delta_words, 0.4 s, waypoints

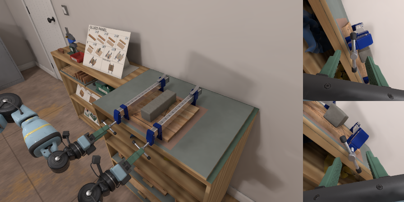R -87 570 414, 67 0 75, 42 -82 -38, 53. L -241 573 544, 67 1 74, 42 -83 -37, 53. Base. Camera 612, -4 61 79, 100 6 0

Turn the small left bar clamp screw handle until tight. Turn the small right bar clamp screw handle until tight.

R left 6 near 5 tipnear 37 tipright 41 L left 7 up 2 near 5 tipnear 37 tipright 41 B500500500
